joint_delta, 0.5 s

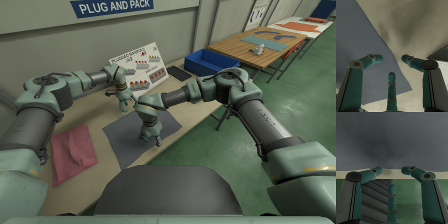R joints 90 1 -108 99 -119 86 -26, 403 75 59, 0 0 -100, 17 -99 0, 50, tips 0 -33 147, 28 16 147, -28 17 147. L joints 88 27 -107 56 -107 87 43, 634 253 59, 0 0 -100, 77 63 0, 50, tips 0 33 147, 28 -16 147, -28 -16 147. Torso joints 390. Base. Head 0 48. Camera 106 2 602, 66 0 -75, 0 -100 0

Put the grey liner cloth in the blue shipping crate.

R464493480473482478504500t500500500i500500500m500500500 L463488505468500470497501t500500500i500500500m500500500 B500500500
